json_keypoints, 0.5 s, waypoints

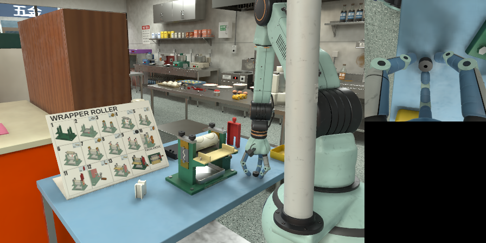R 280 -171 16, 0 0 -100, 98 -21 0, 35, tips 0 -26 146, 23 13 147, -22 13 146. Base. Camera -285 672 501, 74 -61 -27, -64 -77 0
{"arm": {"points": [279.5, -170.4, 135.8, 252.4, -165.2, 15.8, 306.7, -176.6, 15.9], "thumb": [0.0, -25.5, 146.1], "index": [22.5, 12.9, 146.5], "middle": [-22.2, 13.1, 146.3]}, "base": [0.0, 0.0, 0.000]}

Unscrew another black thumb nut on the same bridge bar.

{"arm": {"points": [283.1, -169.6, 239.8, 262.1, -149.5, 119.9, 302.8, -190.0, 119.7], "thumb": [0.0, -25.9, 146.1], "index": [23.1, 13.3, 146.5], "middle": [-22.9, 13.7, 146.3]}, "base": [-0.1, 0.1, 0.000]}
